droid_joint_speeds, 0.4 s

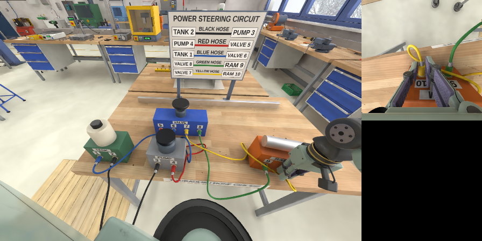R joints 102 99 -76 121 104 -94 13, 543 -258 56, 6 0 -100, -13 99 -1, 17. Torso joints 616. Base. Head 22 44. Camera 232 31 499, 67 27 -69, 38 -93 0

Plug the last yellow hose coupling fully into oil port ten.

[0.00, 0.00, 0.00, 0.00, 0.00, 0.00, 0.00, 0.72, 0.000, 0.000, 0.000, 0.000, 0.00, 0.00]
